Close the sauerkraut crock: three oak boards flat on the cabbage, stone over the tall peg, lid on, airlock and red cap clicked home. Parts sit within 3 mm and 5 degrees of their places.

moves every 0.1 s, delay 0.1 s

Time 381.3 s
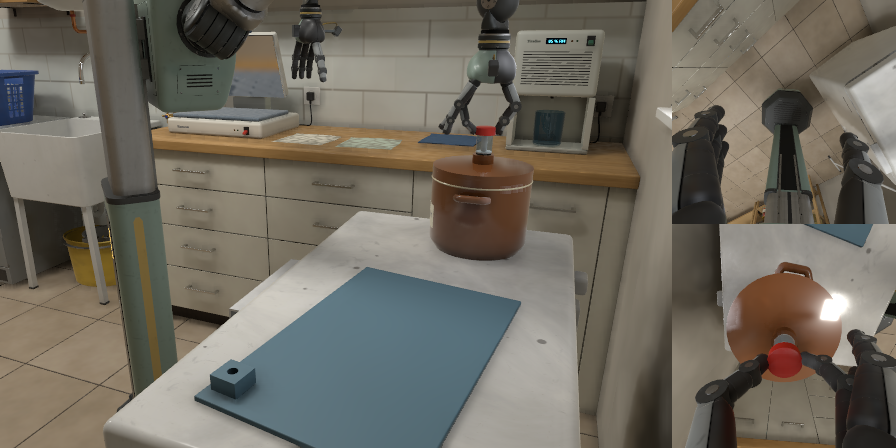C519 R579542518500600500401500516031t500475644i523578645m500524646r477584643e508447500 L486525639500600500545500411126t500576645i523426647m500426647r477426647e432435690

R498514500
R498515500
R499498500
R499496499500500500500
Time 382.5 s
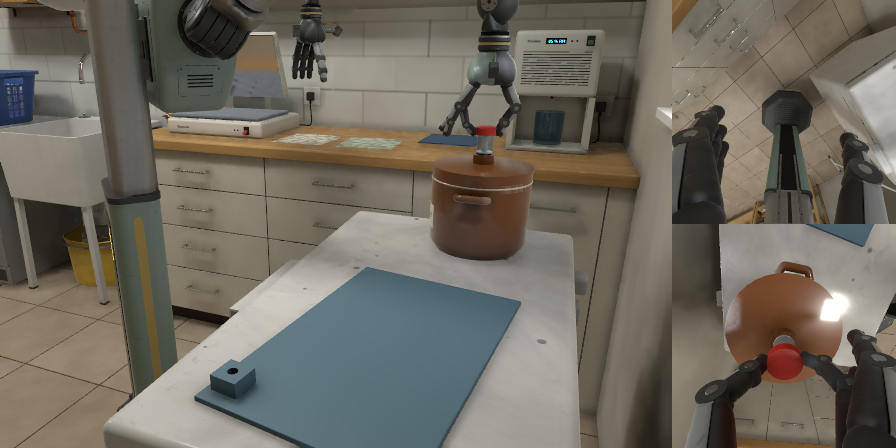C519 R579543518499600499401499516031t500475644i523578645m500524646r477584643e508447500 L486525638500600500545500411126t500576645i523426647m500426647r477426647e432435690

R497506500
R497508500
R498509500
R498511500
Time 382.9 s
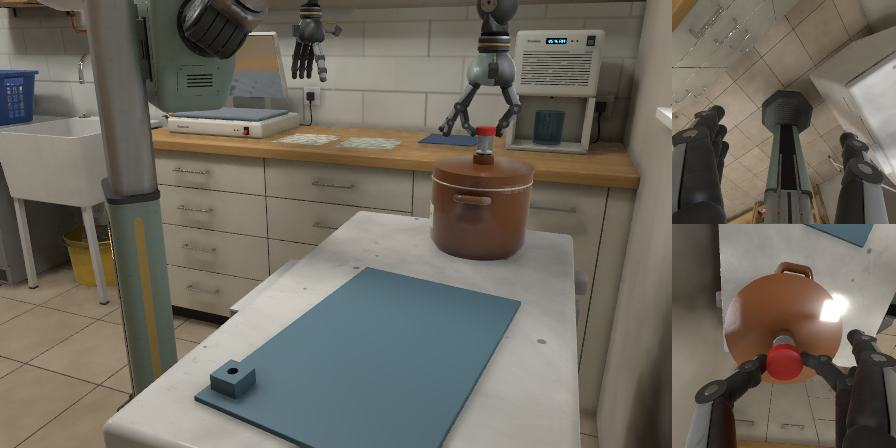C519 R579543518499600499401499516031t500475644i523578645m500524645r477584643e508447500 L486525639500600500545500411126t500576645i523426647m500426647r477426647e432435690

R498513500
R497514499
R498515499m500452472
R498515499
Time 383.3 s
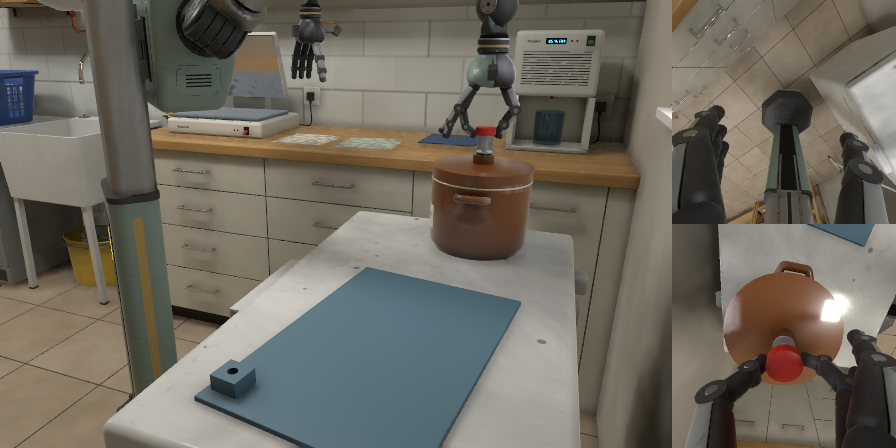C519 R579544519500600499401500516031t500475644i523578645m500524645r477584643e509448501 L486525639500600500545499411126t500576645i523426647m500426647r477426647e432435690

R499510499m500459477
hold
hold
hold
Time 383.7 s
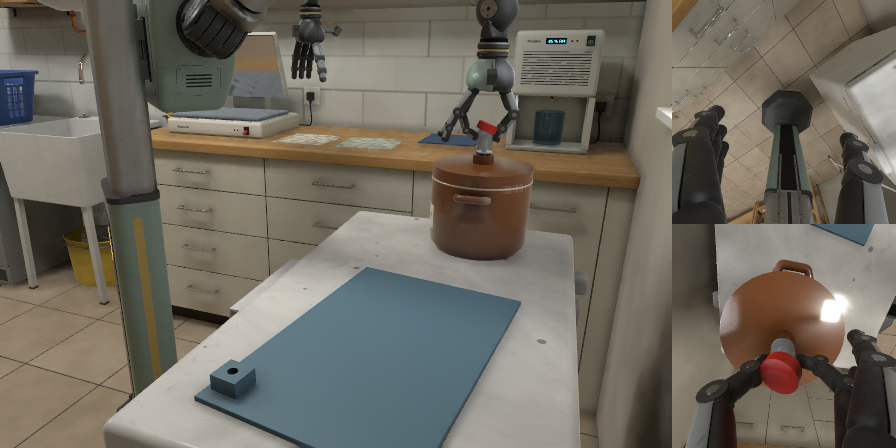C519 R578546519499600499401499516024t500477643i523578645m500519642r477584643e509448501 L486525639500600500545499411126t500576645i523426647m500426647r477426647e432435690

R498504499t500517494m500477491r500502499
R497499499t500499500m500499501r500501500
R498499499t500501500
R498499499t500501500
Rr500499500
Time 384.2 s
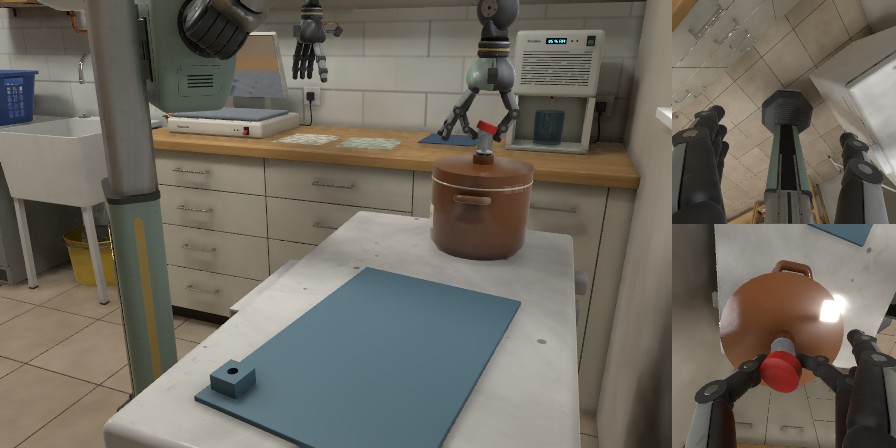C519 R578546519498600499401498516027t500475644i523578645m500520643r477585643e509448500 L486525639500600500545500411126t500576645i523426647m500426647r477426647e432435690

Ri500502499m500497499r500501500
Ri500505498m500498500r500502499
R498499500r500504498
Rt500500499m500500499r500502499
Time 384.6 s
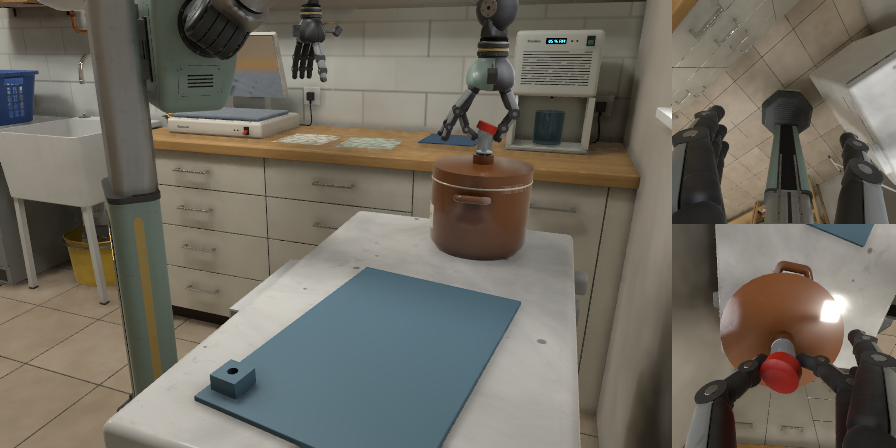C519 R578546518499600499401499516029t500474644i523579645m500521644r477585642e508448500 L486525638500600500545500411126t500576645i523426647m500426647r477426647e432435690

R498498500t500498499m500502499
R498496500
R498494501t500498499m500502500
R498493501t500498500
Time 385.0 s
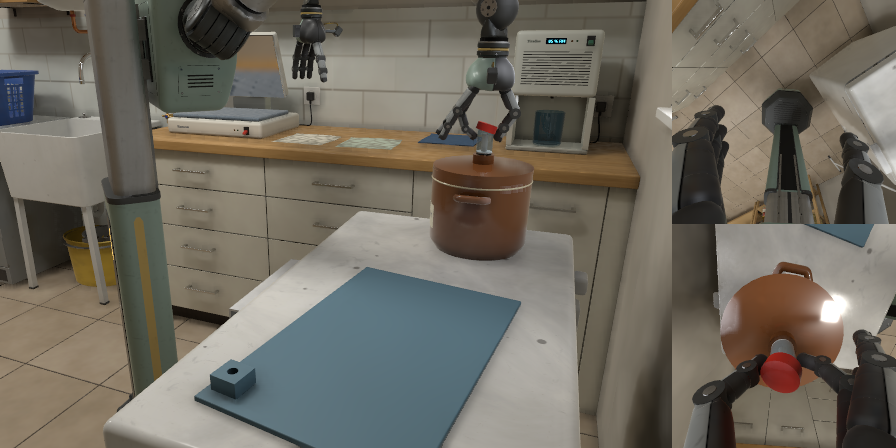C519 R578545518499600499401499516032t500473643i523583643m500522643r477588641e508447500 L486525638500600500545500411126t500576645i523426647m500426647r477426647e432435690

R498492501t500499500
R499492501i500503498m500501501r500503498
R499492500t500499501i500511493m500504502r500507495
R498493500t500498501i500515490m500505502r500509493
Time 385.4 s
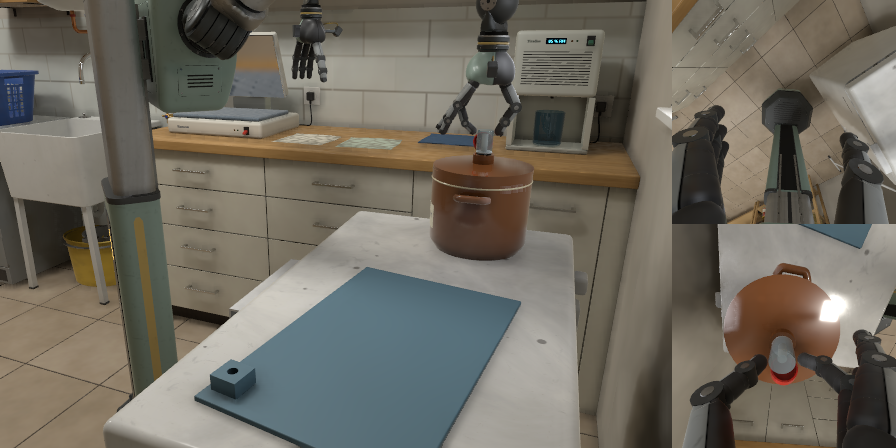C519 R578543518499600499401499516034t500472643i523583643m500523643r477588641e507446500 L486525638500600500545500411126t500576645i523426647m500426647r477426647e432435690

R498495500i500513491m500504502r500506495
Rt500498501i500510492m500503501r500510492
Ri500506495m500502501r500510492
Ri500505496r500509493
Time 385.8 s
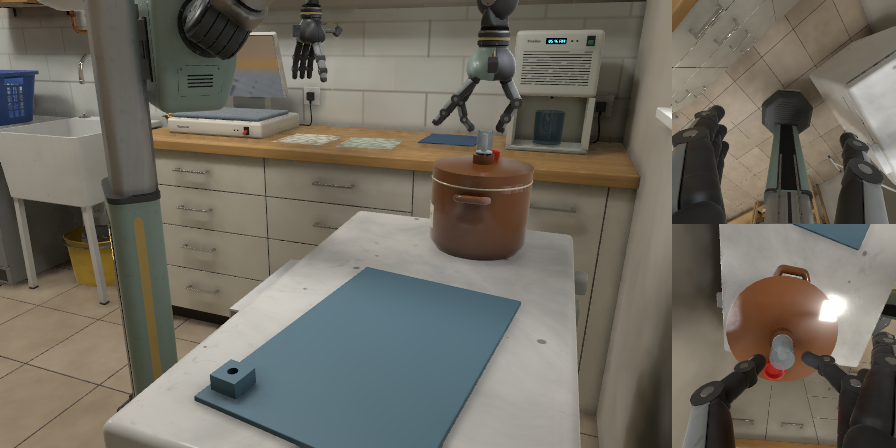C519 R578541518499600499401499516040t500470644i523598633m500528646r477593637e507445501 L486525638500600500545500411126t500576645i523426647m500426647r477426647e432435690

R499499502500501500500t500498501m500503501
R502499509499504500500t500494500m500506500r500502498
R506499517497508500500t500494500m500507500
R509500521496511500500m500505500
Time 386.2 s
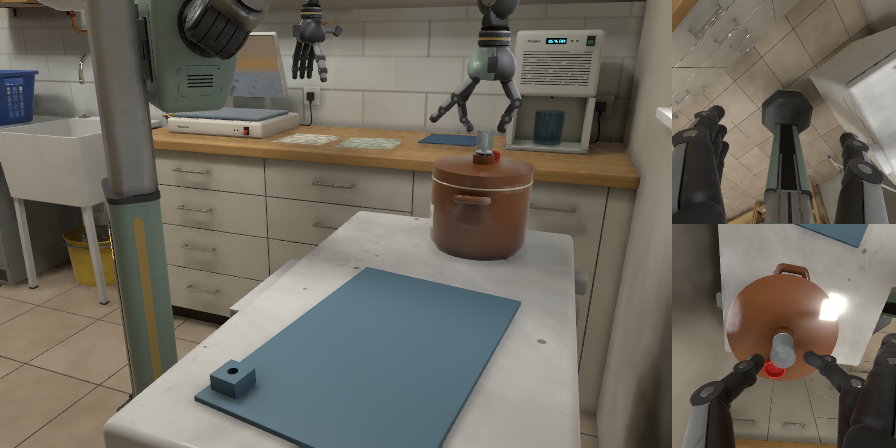C519 R579541519499600498402499518045t500468645i523603629m500531647r477601630e508446502 L486525638500600500545500411126t500576645i523426647m500426647r477426647e432435690

R510502521496513501500t500497500r500501499e517510525
R509505519496513501500e520516524
R510507517496513501500
R509508515497511501500
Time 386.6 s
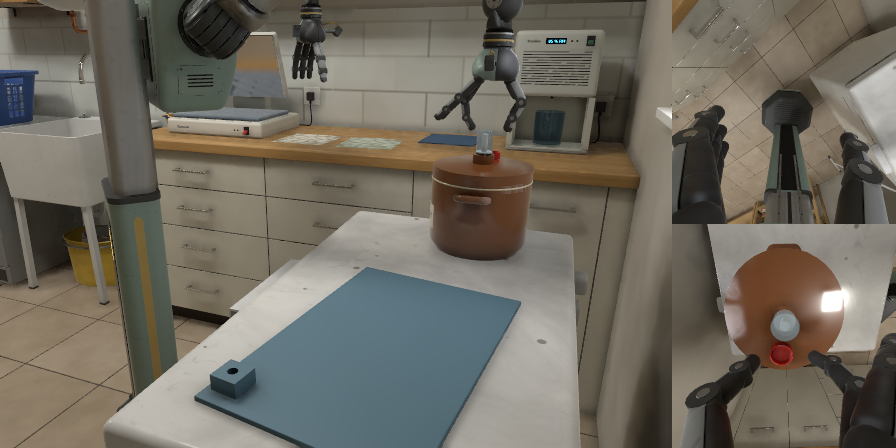C519 R583542528496600493407499536055t500463645i523603629m500535647r477602629e515449512 L486525639500600500545500411126t500576645i523426647m500426647r477426647e432435690

R508508514497509501500
R504504508
R500500503
hold
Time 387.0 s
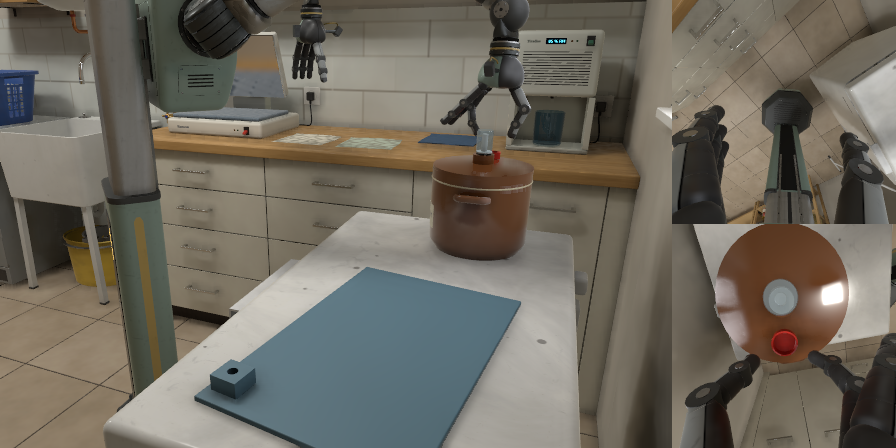C519 R587546534493599489412499548055t500463645i523603629m500535647r477602629e520454522 L486525639500600500545500411126t500576645i523426647m500426647r477426647e432435690

hold
R498499500
hold
R498505500t500502500m500497500
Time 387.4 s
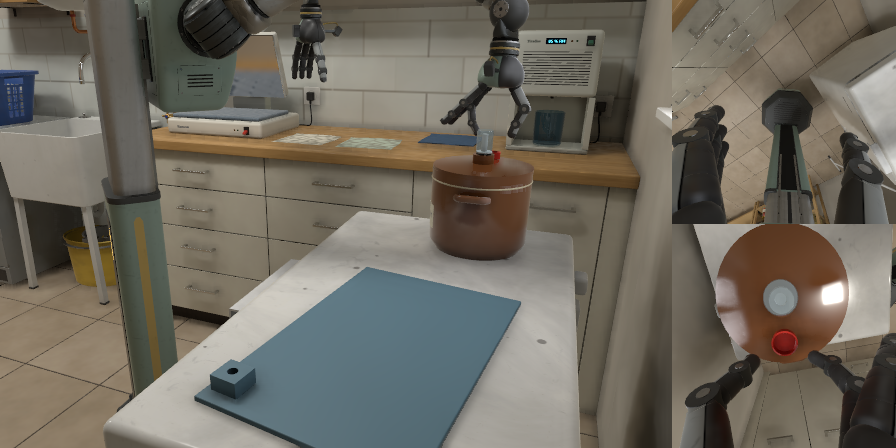C519 R587546533494599489412500548055t500463645i523603629m500535647r477602629e519454522 L486525638500600500545500411126t500576645i523426647m500426647r477426647e432435690

R496514498t500506499i500498501m500491498r500498502
R495521496t500502500i500499500m500497500r500501500
R495522496i500501499m500501500
R497515498
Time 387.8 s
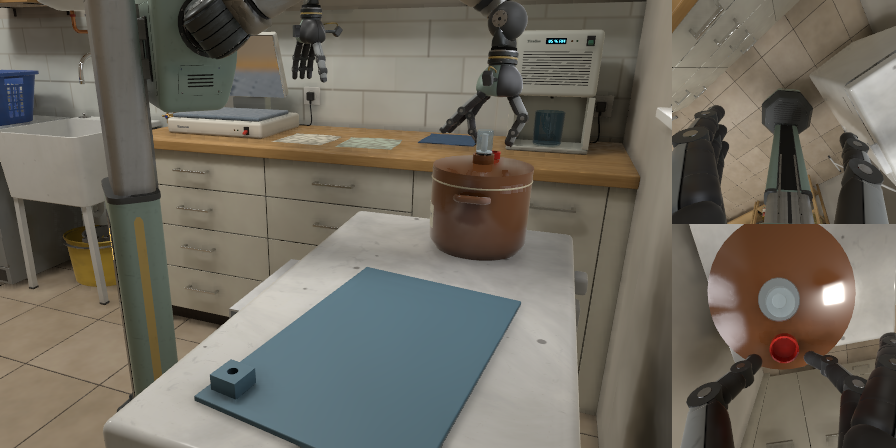C519 R586552533494599489412499548046t500466644i523601631m500530646r477602630e520456520 L486525639500600500545500411126t500576645i523426647m500426647r477426647e432435690

R498506500t500499500i500501499
hold
Rt500499500
hold
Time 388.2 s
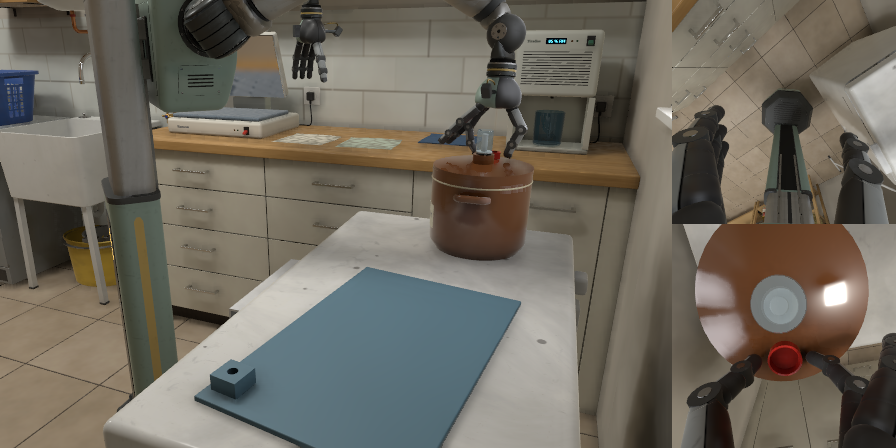C519 R586556532494599489412500548051t500465645i523602629m500533646r477602630e521458519 L486525638500600500545500411126t500576645i523426647m500426647r477426647e432435690

hold
R498499500t500501500m500499500
Rt500505500m500495500
Rt500508500m500492500
Rt500511500m500489500
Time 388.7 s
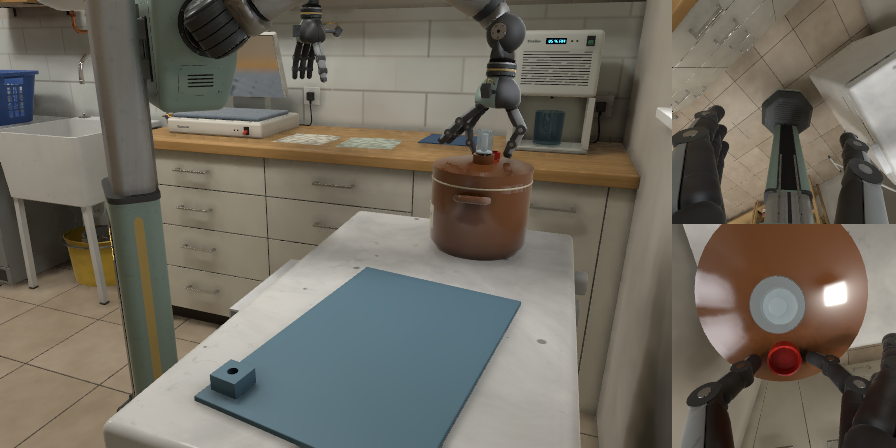C519 R586556532494599489412500548051t500465645i523602629m500533646r477602630e521458518 L486525638500600500545500411126t500576645i523426647m500426647r477426647e432435690

Rt500512500m500489500
Rt500504499i500499501m500495499r500500499
Rt500507498i500498502m500487496r500498502
Rt500512495i500495504m500478491r500495505
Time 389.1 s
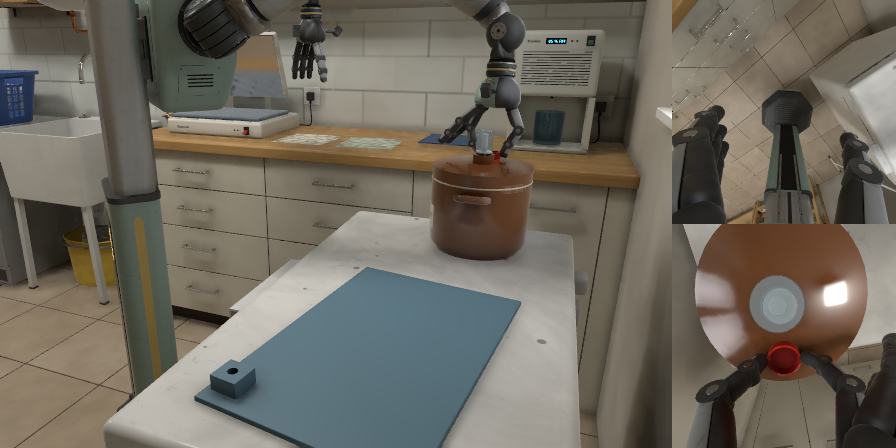C519 R586556532494599489412500548035t500473645i523602629m500526647r477602630e521458518 L486525638500600500545500411126t500576645i523426647m500426647r477426647e432435690

Rt500514496i500494505m500478492r500493505
Rt500516495i500494505m500477492r500493506
Ri500494505r500493505
Ri500493505r500493504
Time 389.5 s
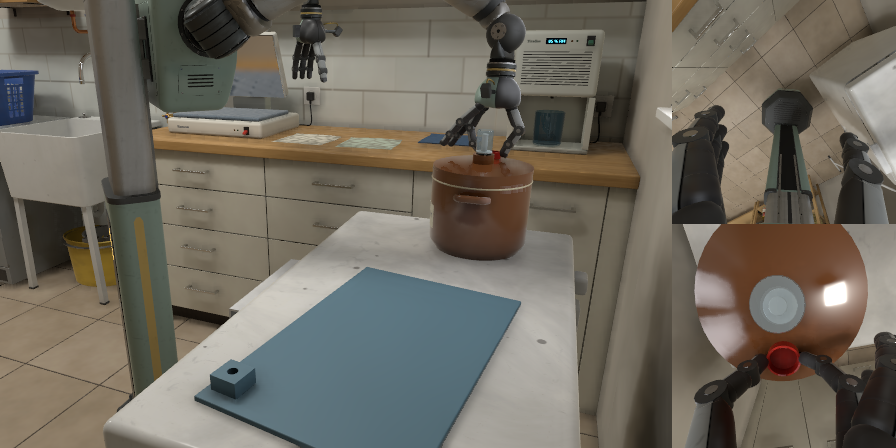C519 R586556532494599489412500548033t500473645i523597634m500524646r477594636e521458518 L486525638500600500545500411126t500576645i523426647m500426647r477426647e432435690

Ri500493504r500493504
Ri500493504r500494504
R498496500i500493504r500493504
R498492500i500494504
